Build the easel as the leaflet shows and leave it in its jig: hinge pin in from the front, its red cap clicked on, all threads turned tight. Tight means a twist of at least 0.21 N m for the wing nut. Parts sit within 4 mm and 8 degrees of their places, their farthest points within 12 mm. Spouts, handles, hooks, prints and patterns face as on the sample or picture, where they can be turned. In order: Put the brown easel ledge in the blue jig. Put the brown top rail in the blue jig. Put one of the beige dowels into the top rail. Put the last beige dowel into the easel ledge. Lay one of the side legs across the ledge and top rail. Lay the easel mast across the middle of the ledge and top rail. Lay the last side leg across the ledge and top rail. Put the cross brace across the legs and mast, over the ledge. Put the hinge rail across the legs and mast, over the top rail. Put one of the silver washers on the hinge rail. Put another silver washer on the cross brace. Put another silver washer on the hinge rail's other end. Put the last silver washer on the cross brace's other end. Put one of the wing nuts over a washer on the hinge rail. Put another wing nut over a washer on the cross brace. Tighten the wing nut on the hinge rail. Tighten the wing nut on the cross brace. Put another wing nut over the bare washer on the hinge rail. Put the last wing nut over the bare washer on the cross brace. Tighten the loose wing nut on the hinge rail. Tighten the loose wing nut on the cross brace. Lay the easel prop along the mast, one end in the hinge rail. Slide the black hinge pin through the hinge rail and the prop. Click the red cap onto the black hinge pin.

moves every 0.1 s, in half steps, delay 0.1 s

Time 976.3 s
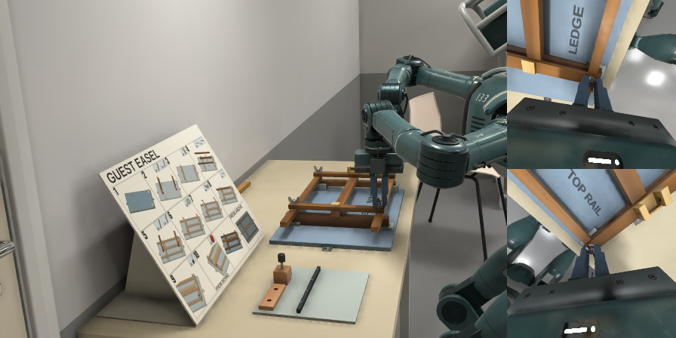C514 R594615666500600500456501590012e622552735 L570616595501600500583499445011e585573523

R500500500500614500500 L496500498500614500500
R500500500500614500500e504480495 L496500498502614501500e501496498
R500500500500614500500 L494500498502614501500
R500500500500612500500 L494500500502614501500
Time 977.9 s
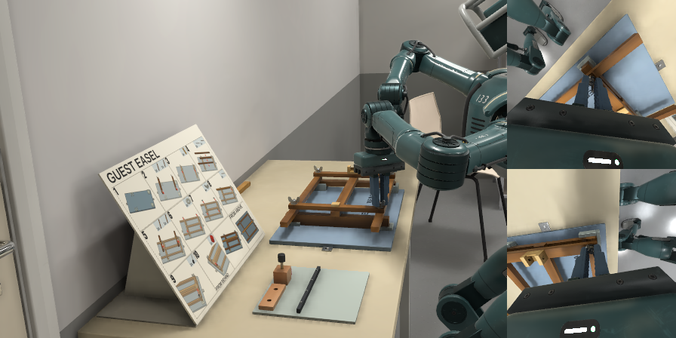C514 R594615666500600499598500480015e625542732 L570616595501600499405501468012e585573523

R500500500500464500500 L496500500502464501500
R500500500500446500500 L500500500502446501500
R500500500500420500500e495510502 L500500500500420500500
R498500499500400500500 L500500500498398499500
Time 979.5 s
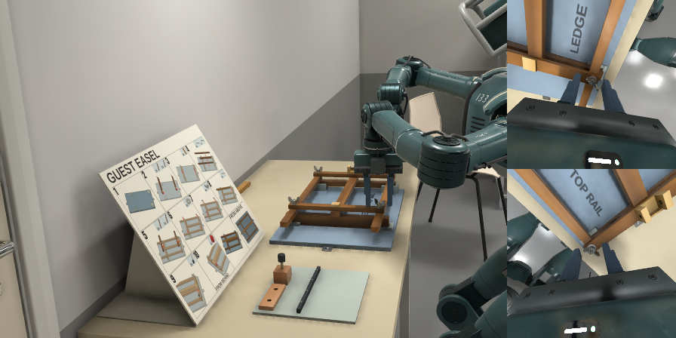C514 R594615666501600499415501553040e622555735 L569616595500600500600500497039e585572523

R500500500499386502500 L500500500499386502500
R500500500500386500500 L500500500499386502500e501494498
R500500500500388500500 L500500500500388500500
R500502500500388500500 L500500500500388500500
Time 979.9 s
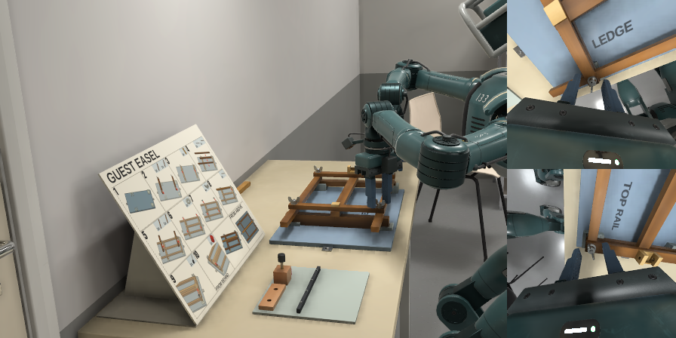C514 R594615666500600500404500472040e621558736 L569616595500600500569500572039e585572523

R502502501500388500500 L500502500500386500500
R500500500500388500500 L500500500500388500500e498494499
R500500500500386500500 L500500500500388500500
R500500500500386500500e500504500 L500500500498386499500
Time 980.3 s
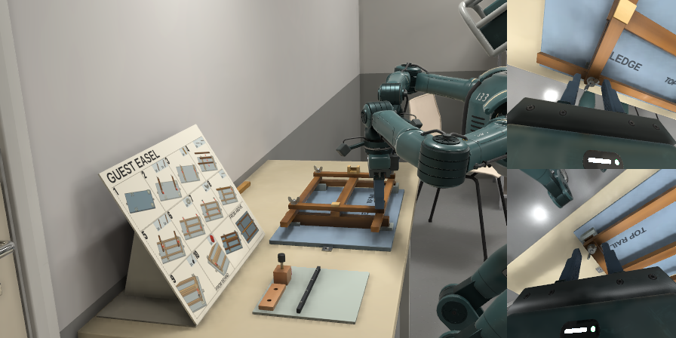C514 R594615666500600499456500410040e621561736 L569616595500600500494500600039e585571522

R500500500500388500500 L500500500498386499500
R500500500500388500500 L500500500499386502500
R500500500500388500500 L500500500499388502500e499494497
R500500500500390500500 L500500500500392500500
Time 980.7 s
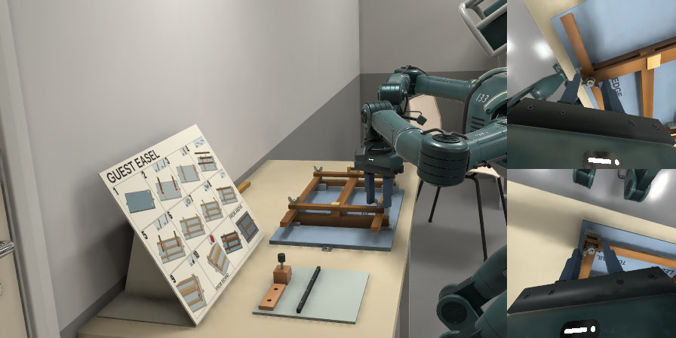C514 R594615666500600499536499407040e621563736 L569616595500600500422500562039e585571522

R500500500500408500500 L500500500500408500500
R500500500500430500461 L500500500500430500461
R500500500500456500500 L500500500500458500500
hold
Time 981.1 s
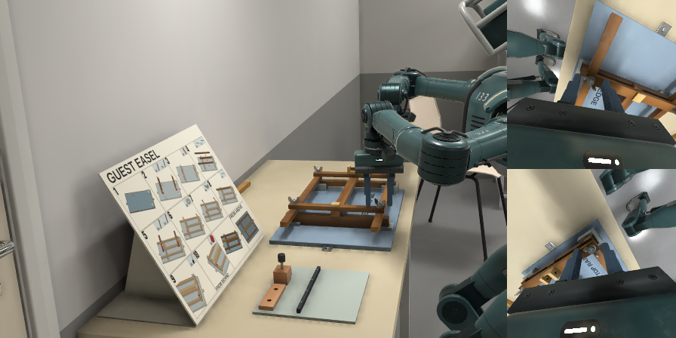C514 R594615666500600499583499445030e621564736 L569616595500600500400500506035e585571522

R500502500500522500500 L500500500500522500500
R501500498500560500500 L500500500500558500500
R500500500500590500500 L498500499500588500500e497498501
R500500500500604500500e503484499 L496500500500606500500
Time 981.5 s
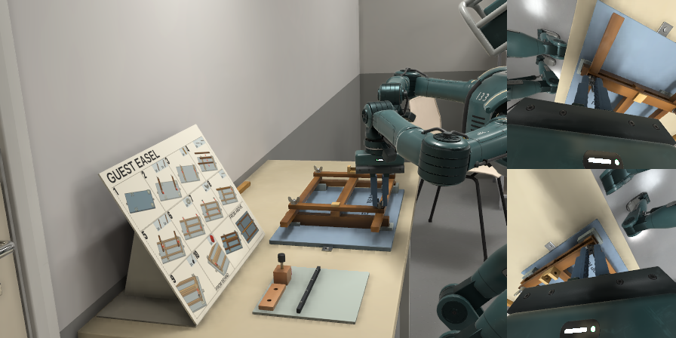C514 R594615666500600499567499426012e621564736 L570616595500600500404500530012e585571522

R500500500500610500500 L496500500500612500500
R500500500500614500500 L496500500500614500500e502500501
R500500500500614500500 L496500500502614501500
R500500500500614500500 L496500498502616501500
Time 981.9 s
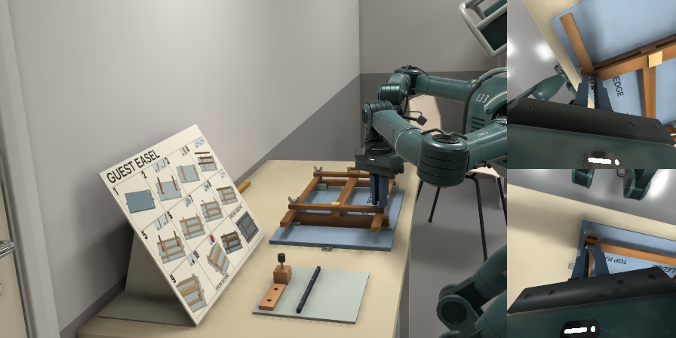C514 R594615666500600499492499400012e621561736 L570616595500600499456501590011e585571522

R500500500500612500500 L496500498500614500500
R500500500500612500500e503484499 L496500498500614500500e498498499
R500500500500612500500 L496500498500614500500
R500500500501614498500 L496500498500614500500
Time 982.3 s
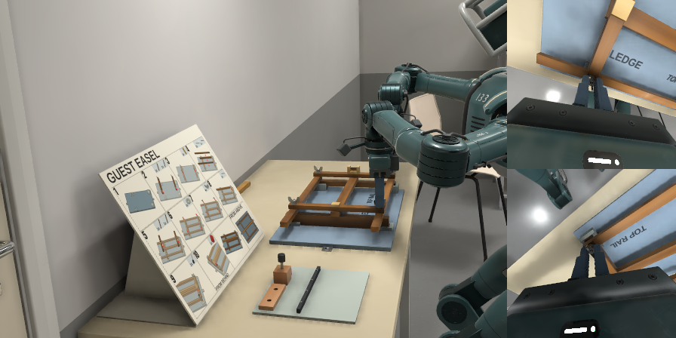C514 R594615666500600499415499447012e622558736 L570617595500600499546500589011e585571523

R500500500500614500500 L496500498501616498500
R500500500500614500500e503484499 L496500498501616498500
R500500500500612500500 L496500498502614501500
R500500500500614500500 L496500498502614501500
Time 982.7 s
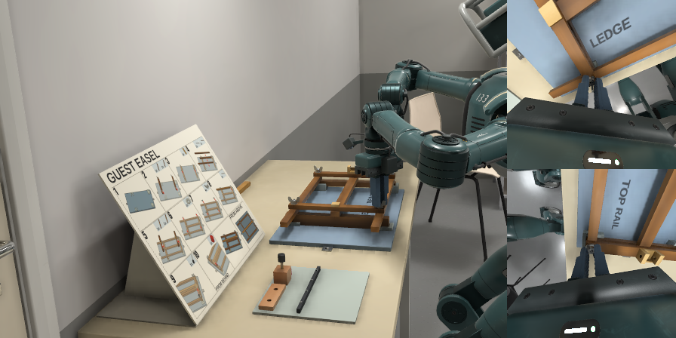C514 R594615666500600500401500517012e622556735 L570617595501600499594500535011e585572523

R500500500500614500500 L496500498500614500500e500498500
R500500500500614500500 L496500498500614500500
R500500500500612500500e503480497 L496500498502614501500
R500500500500612500500 L496500498502614501500
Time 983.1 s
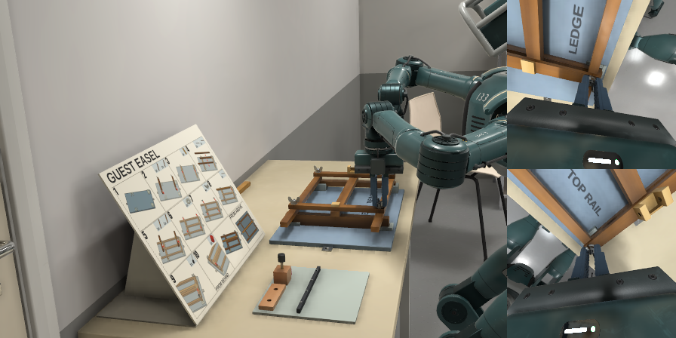C514 R594615666500600500456500590012e622553735 L570617595500600500583500445011e585573523

R500500500500612500500 L496500498500614500500
R500500500500612500500 L496498498500614500500e499496502
R500500500500614500500 L496498498500616500500
R500498500500614500500e505478493 L496498500500616500500
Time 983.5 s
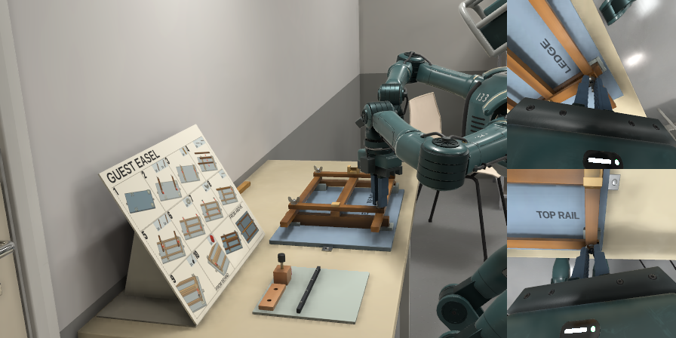C514 R594615666500600500526500596012e623550734 L570617595500600500526500403011e585573523

R500500500500614500500 L496500500502614501500
R500500500500614500500 L496498500502614501500e502496496
R500498500500612500500 L496498500500614500500
R500498500500610500500e505476493 L496498500500612500500
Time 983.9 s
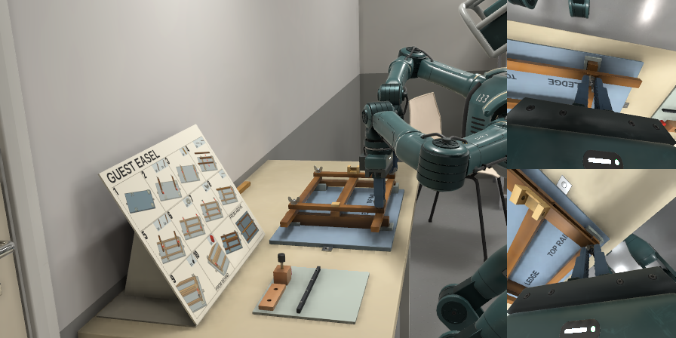C514 R594615666500600500593500535012e624546733 L570617595500600499437500422011e585573523

R500498500500598500500 L496500500502600501500
R500500500500580500500 L496500500502580501500
R500500500500546500500 L496500500502546501500
L496498500500518500500
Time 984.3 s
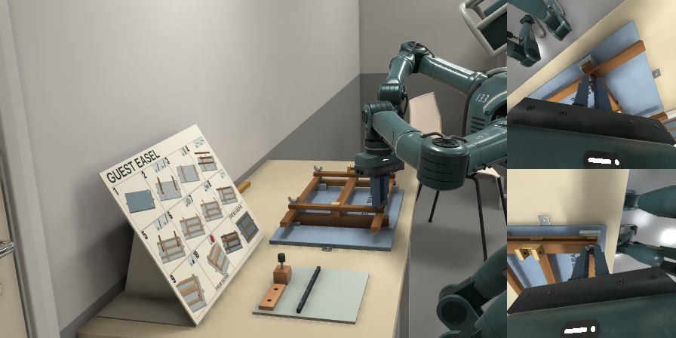C514 R594615666500600499598500479012e624542732 L570617595500600500405500468011e585573523

R500500500500502500500
hold
R500500500500500500528 L496500500502500501528
R500500500500492500500 L496500500502492501500
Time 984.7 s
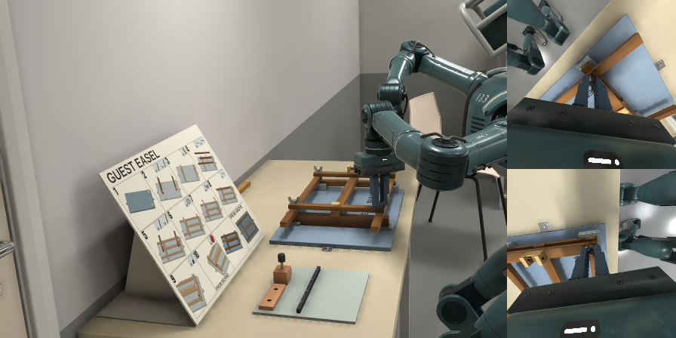C514 R594615666500600499598500478014e624542732 L570617595501600500405501470011e585573523

R500500500500482500500 L496500500500482500500
R500500500500464500500 L500500500500466500500
R500500500500446500500 L502500501500448500500
R498500499500420500500 L500500500500422500500
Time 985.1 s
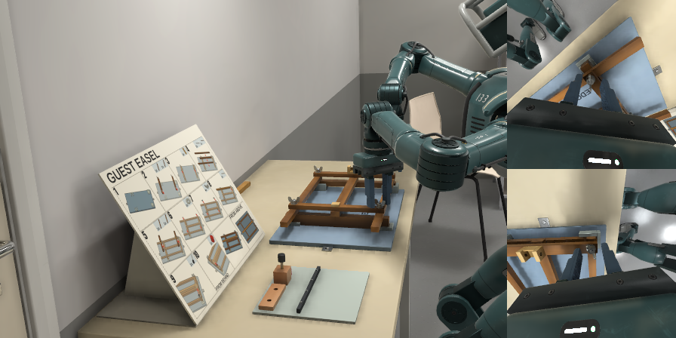C514 R594615666500600499600500504040e624544733 L569617595500600500415500447039e585574523

R500500500500400500500 L500500500500400500500
R500500500500390500500e498514506 L500500500497388501500
R500500500499388502500 L500500500498386499500
R500500500499388502500 L500500500500388500500e502492496
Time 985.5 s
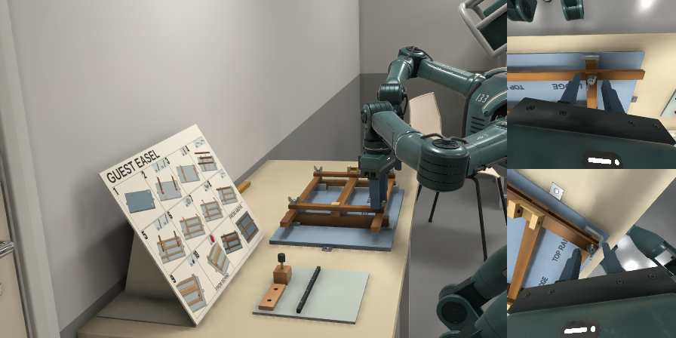C514 R594615666500600500576500565040e623547734 L569617595500600499467499406039e585574523

R500500500500386500500 L500500500500386500500
R500500500500386500500 L500500500499386502500
R500500500500386500500 L500500500500386500500
R500502500500386500500e497514503 L500500500500386500500
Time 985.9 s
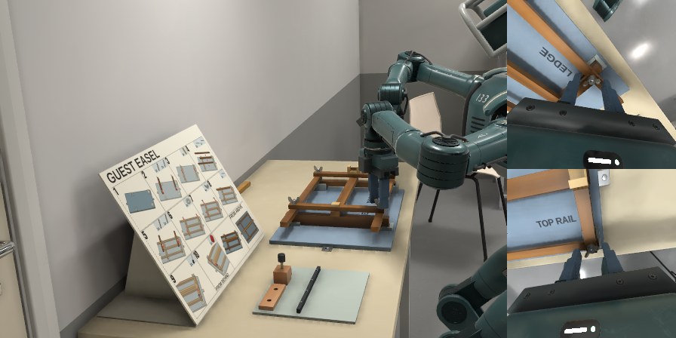C514 R594615666500600499502501600040e623552735 L569617595500600500548500412039e585573523

R500500500500388500500 L500500500500388500500
R500500500500388500500 L500500500500388500500
R500500500500388500500 L500500500500388500500
R500500500500386500500 L500500500498386499500e498492499
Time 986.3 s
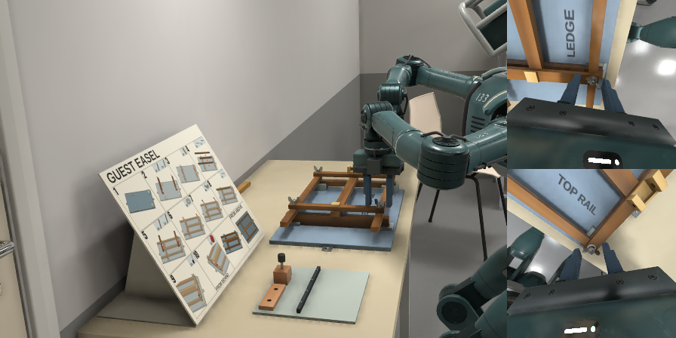C514 R594615666500600499421501561040e622555735 L569617595500600500599500486039e585573522

R500500500500386500500e499508502 L500500500497386501500
R500500500500386500500 L500498500499386502500
R500500500500388500500 L500500500500388500500
R500502500500388500500 L500502500500388500500
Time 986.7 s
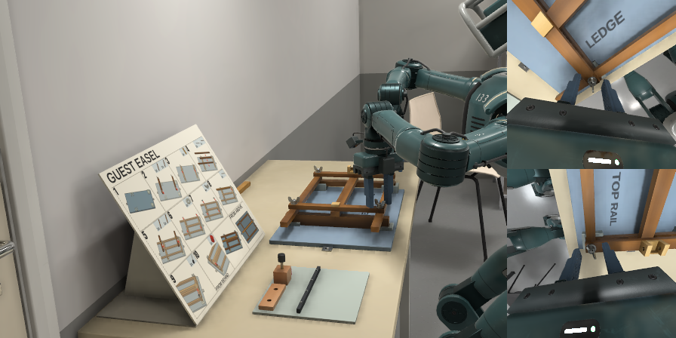C514 R594615666500600500400500493040e621557736 L569616595500600500583500556039e585572522

R500500500500388500500 L500500500500388500500
R500500500500386500500e499508502 L500500500499386502500
R500500500500386500500 L500500500498386499500
R500500500500386500500 L500500500498386499500
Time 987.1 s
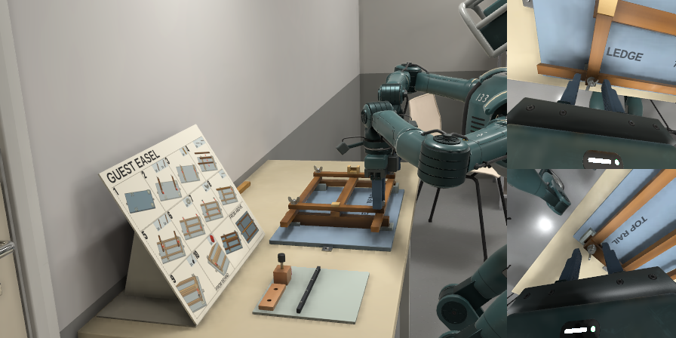C514 R594615666500600500438500421040e621560736 L569617595500600500514500599039e585572523

R500500500500388500500 L500500500500388500500
R500500500500388500500e498508499 L500500500499388502500e501492498
R500500500500386500500 L500500500500386500500
R500500500500386500500 L500498500500386500500
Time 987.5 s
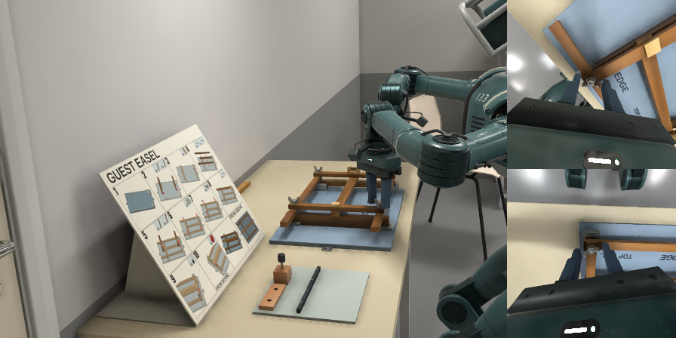C514 R594615666500600499527499404040e621562736 L569617595500600500428500570039e585571522

R500500500500392500500 L500500500498392499500
R500500500500408500500 L500500500498408499500
R500502500500432500461 L500500500500432500461
R500500500500456500500 L501500498500458500500
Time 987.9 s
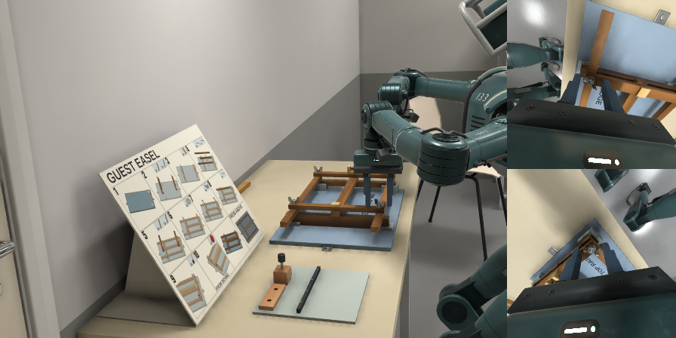C514 R594615666500600499578499438040e621565736 L569617595500600500401501515039e585571522

R500500500 L500502500500482500500
R500500500500514500500 L500502500500512500500
R500500500500544500500e501490498 L500500500500542500500e500494500
R500500500500574500500 L496500500500574500500
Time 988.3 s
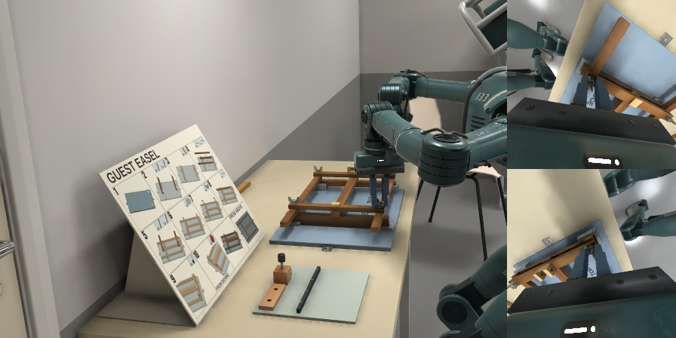C514 R594615666500600499581500441012e621564736 L570617595501600500401501510012e585571522

R500500500500596500500 L496500500502598501500
R500500500501606498500 L496500500502610501500
R500500500501608498500e501484498 L496500500502612501500
R500500500500610500500 L496500500502610501500
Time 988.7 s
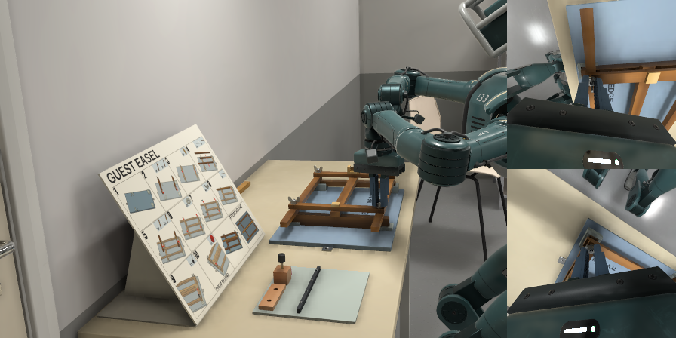C514 R594616666500600499514499401012e621562736 L570617595501600500438501579011e585571522

R500500500500610500500 L497500501502610501500
R500500500500608500500 L497500501502610501500e498496499
R500500500500608500500 L498498499502610501500
R500500500500608500500 L496498498502612501500
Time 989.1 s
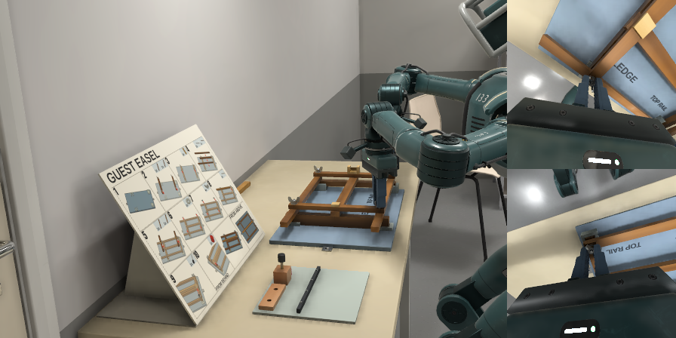C514 R594616666500600499447499415012e621560736 L570617595501600500503500600011e585571522

R500500500500608500500e503484499 L496498498500610500500
R500500500500610500500 L496498498500612500500
R500500500500610500500 L496498498502612501500
R500500500500608500500 L496500498502610501500e501494498
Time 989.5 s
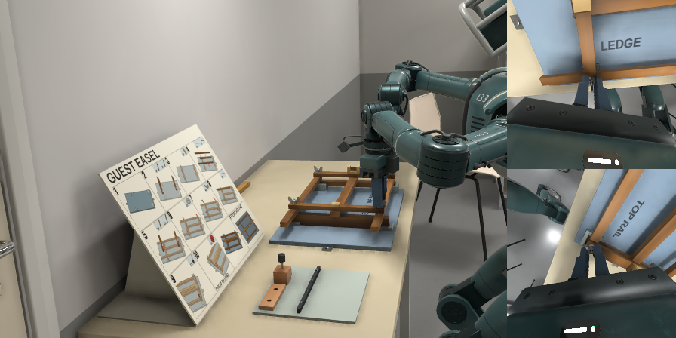C514 R594616666500600499401500489012e622557736 L570617595501600500581500559011e585572523

R500500500500608500500 L496500498500610500500
R500500500500608500500e503484499 L496498498500610500500
R500500500500610500500 L496498498502610501500
R500500500500608500500 L496498498502610501500
